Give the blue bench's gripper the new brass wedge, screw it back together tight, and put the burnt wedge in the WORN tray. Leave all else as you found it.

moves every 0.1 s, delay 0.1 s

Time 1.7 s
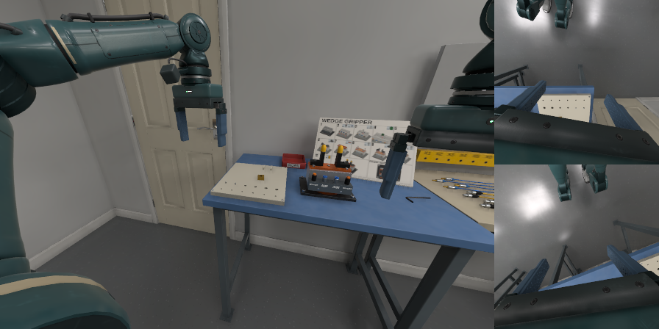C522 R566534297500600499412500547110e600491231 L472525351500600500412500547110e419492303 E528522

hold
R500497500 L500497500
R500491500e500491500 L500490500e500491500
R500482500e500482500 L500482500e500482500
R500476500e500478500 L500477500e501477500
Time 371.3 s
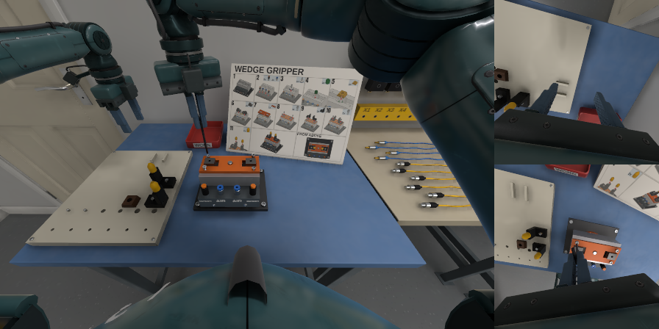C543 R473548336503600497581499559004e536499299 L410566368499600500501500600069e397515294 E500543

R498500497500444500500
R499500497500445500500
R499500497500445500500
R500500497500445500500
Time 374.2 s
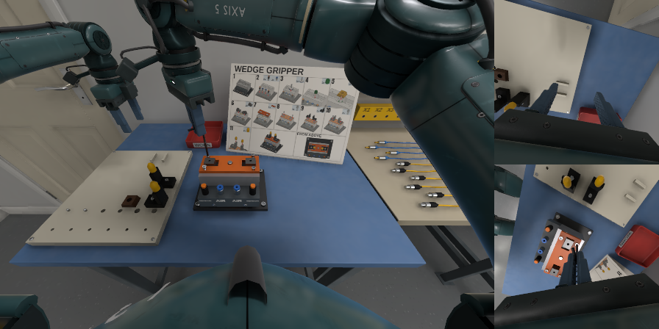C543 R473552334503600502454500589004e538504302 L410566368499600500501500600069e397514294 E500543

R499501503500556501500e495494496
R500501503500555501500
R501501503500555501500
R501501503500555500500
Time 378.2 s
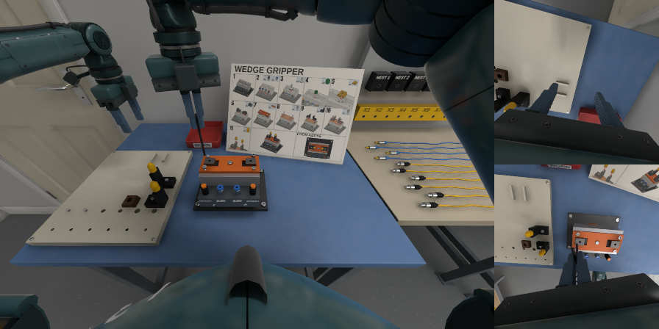C543 R473546330502600497587500548004e539496297 L410566368499600500501500600069e397514294 E500543

R498499492500445500500
R498499492500445500500
R499499492500445500500
R500499492500446500500
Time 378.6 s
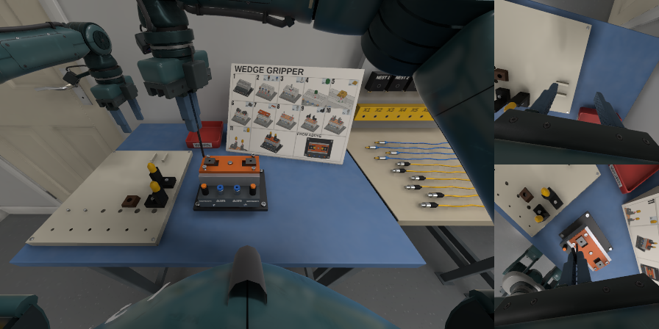C543 R472545326503600499523500597004e540499299 L410566368499600500501500600069e397514294 E500543

R501500492500446500500e505503503
R501500493500445500500
R501501494500445500500
R502502495500445499500
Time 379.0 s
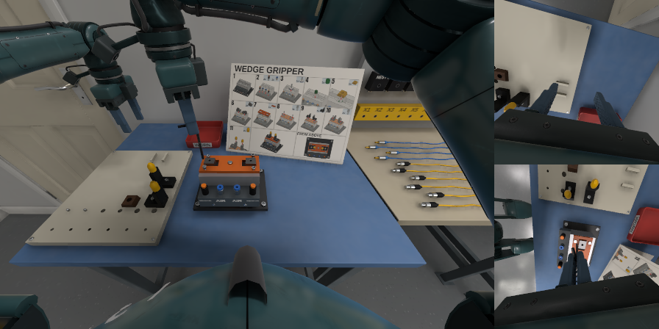C543 R473544323503600502444500583004e543501301 L410566368499600500501500600069e397514294 E500543

R503503497500445499500
R503503498500446500500
R503502499500446500500
R503502500500445500500e507508505
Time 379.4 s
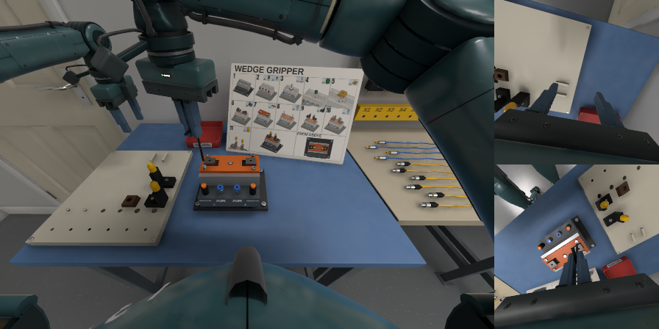C543 R474546322500600503401500516004e546505304 L410566368499600500501500600069e397514294 E500543

R503502501500445500500
R503502501500449500500
R502502501500468499500
hold
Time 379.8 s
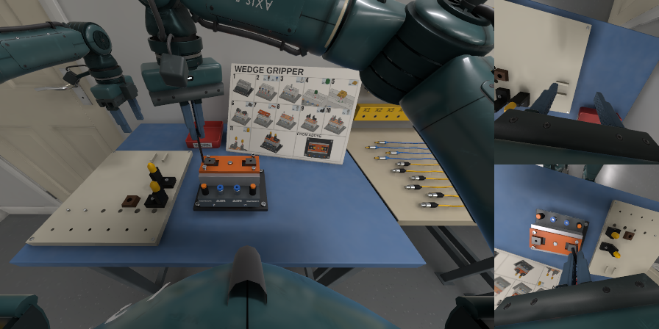C543 R475547322498600503418500443004e548509306 L410566368499600501501500600069e397514294 E500543

R500500499500498500500
hold
hold
R500502500501489500500
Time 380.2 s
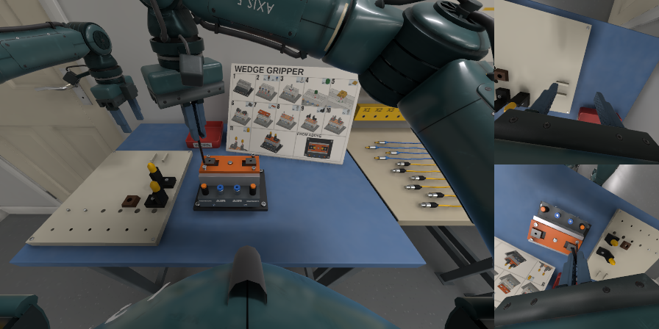C543 R475547322498600503420500440004e548509306 L410566368499600500501500600069e397515294 E500543

R500504500501477501500
R500504501500473501500
R501503502500475500500
R501504501500482499500
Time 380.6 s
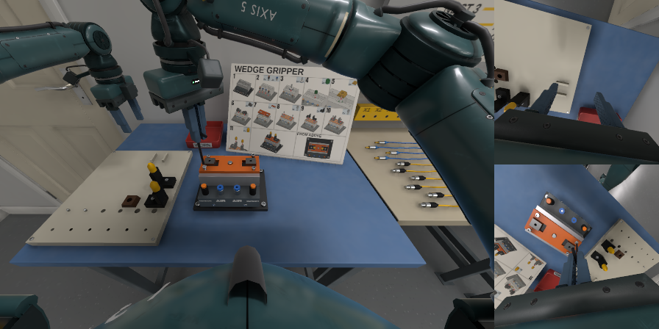C543 R475548322496600502443500418004e549512307 L410566368499600500501500600069e397514294 E500543

R500504500500490500500
hold
hold
hold
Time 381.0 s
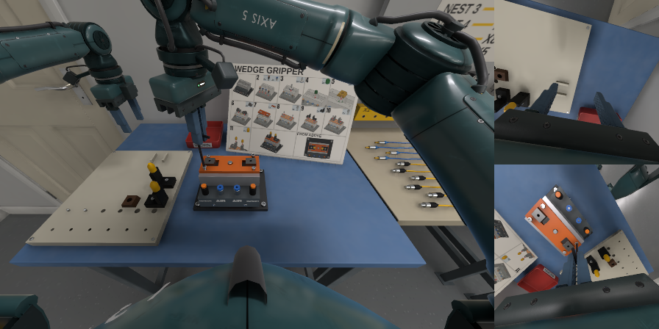C543 R475549322496600502455500411004e549513308 L410566368499600500501500600069e397514294 E500543

R500503500500502500500
R500506500500507500500
R499505499500527500500
R498502498500547500500
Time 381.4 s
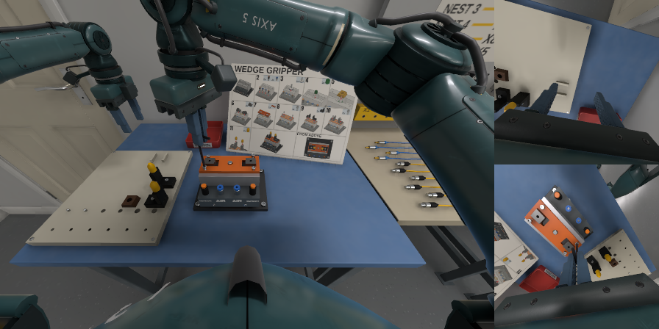C543 R475551322496600502446500416004e549513308 L410566368499600501501500600069e397514294 E500543

R497501498500557500500e497488495
R497501498500559500500
R497501499500558500500
R496501500500558501500
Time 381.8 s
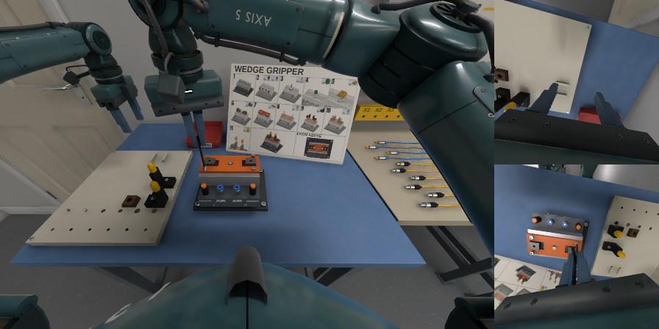C543 R474551321500600504401500484004e547508305 L410566368499600500501500600069e397515294 E500543

R496501501500559501500
R497501502500559501500e492489494
R497501502500558500500
R497501502500558500500
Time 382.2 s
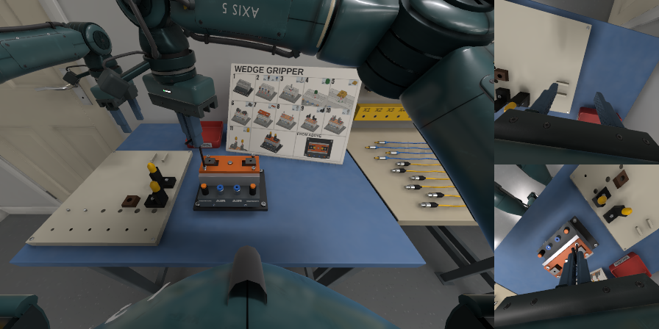C543 R473551322503600503425500566004e543504303 L410566368499600500501500600069e397514294 E500543

R498501503500559501500
R499501503500559501500
R500501504500558500500e497491494
R500501504500558500500e497490494
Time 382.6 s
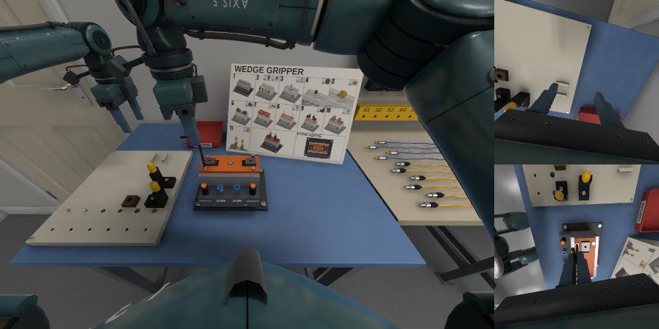C543 R472551323504600500503500600004e541500301 L410566368499600500501500600069e397514294 E500543

R501501503500559500500e500491494
R502500503500559500500
R502500502500558500500
R503500502500558500500
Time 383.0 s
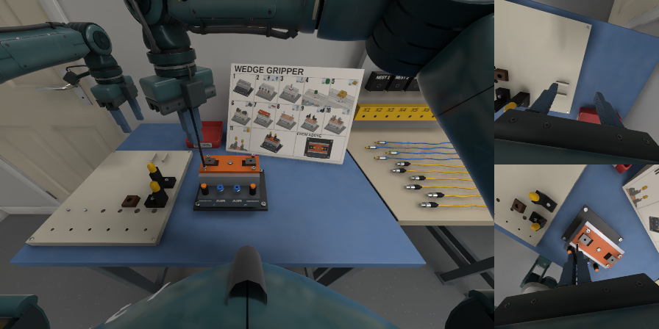C543 R473551325503600496579500561004e541497298 L410566368499600500501500600069e397514294 E500543

R503500501501558500500
R503500501500558500500
R503500500500558500500e502484489
R503500499500558500500
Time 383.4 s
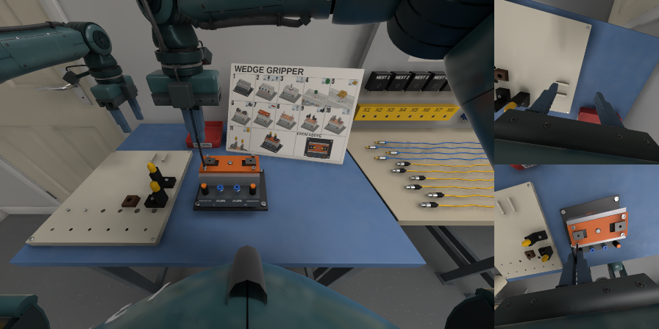C543 R474551325499600495598500479004e543491295 L410566368499600500501500600069e397514294 E500543

R503500498500559500500
R502500498500559500500
R502500497500558500500
R501500497500558500500
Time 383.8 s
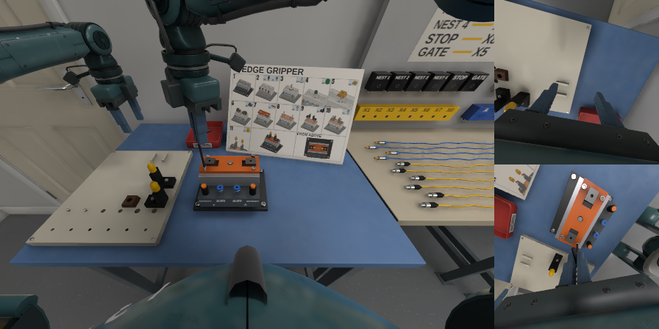C543 R476551324496600498545500411004e543484289 L410566368499600500501500600069e397515294 E500543

R500500496500558500500e488484478
R499499497500551500500e487486479
R499494499500511500500
R500488502499468500500
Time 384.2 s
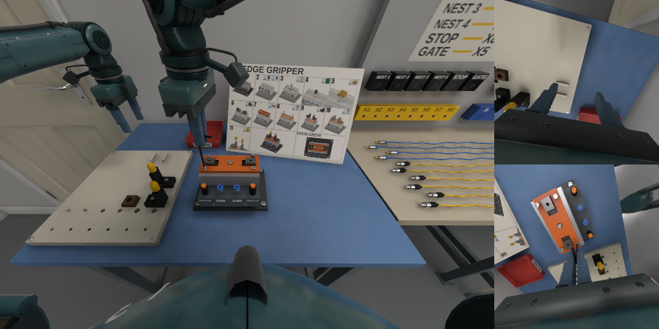C543 R476551323496600502473501404004e540479282 L410566368499600500501500600069e397514294 E500543

R501491504499448500500
R500498504500445500500
R498500503501445500500
R498500502500445500500
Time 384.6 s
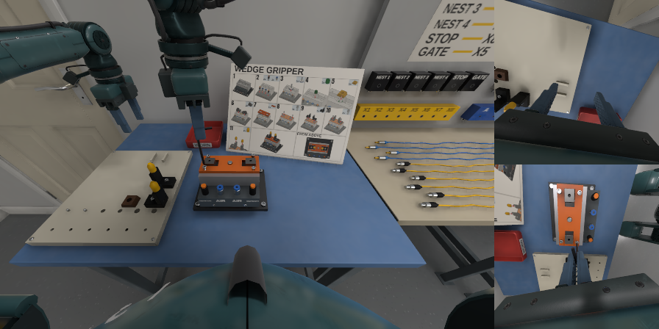C543 R476548324496600498546500411004e543485290 L410566368499600501501499600069e397514294 E500543

R498500502500445499500
R497500502500445500500
R497500501500445500500e496511508
R497500500501445500500
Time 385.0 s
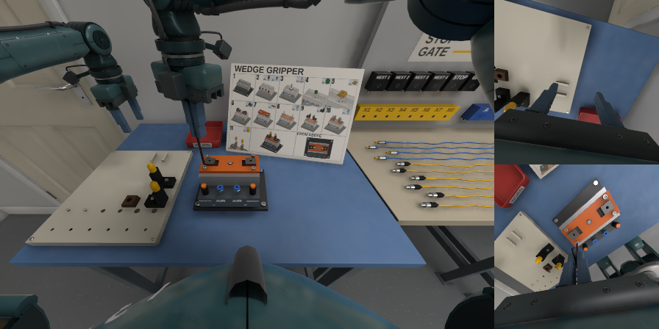C543 R475548325499600495597500474004e543492295 L410566368499600501501500600069e397514294 E500543

R497500499501445500500
R497501499500444500500
R497501499500445500500
R497500498500445500500
